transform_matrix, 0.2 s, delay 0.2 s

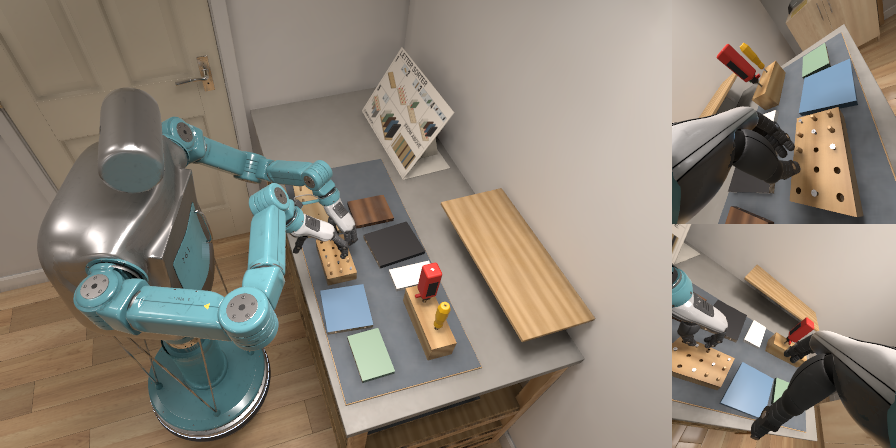R 462 1 257, 0 0 -100, 100 0 0, 96, tips 15 -12 123, 21 106 124, 4 106 125. L 514 163 91, 0 0 -100, -79 61 0, 16, tips 15 -31 125, 24 -62 126, 7 -62 125. Base. Camera 529 -694 1219, -2 63 -78, 100 4 0
right matrix: 0.000 1.000 0.000 0.462 1.000 0.000 -0.001 0.001 -0.001 0.000 -1.000 0.257; gripper: 0.096; thumb: 0.015 -0.012 0.123; index: 0.021 0.106 0.124; middle: 0.004 0.106 0.125
left matrix: -0.614 -0.790 -0.002 0.514 -0.790 0.614 0.004 0.163 -0.002 0.004 -1.000 0.091; gripper: 0.016; thumb: 0.015 -0.031 0.125; index: 0.024 -0.062 0.126; middle: 0.007 -0.062 0.125
base: 0.000 0.000 0.000

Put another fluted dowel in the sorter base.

right matrix: 0.000 1.000 0.000 0.462 1.000 0.000 0.000 0.001 0.000 0.000 -1.000 0.257
left matrix: -0.614 -0.790 0.004 0.525 -0.790 0.614 0.001 0.146 -0.003 -0.002 -1.000 0.085; thumb: 0.016 -0.032 0.124; index: 0.024 -0.063 0.126
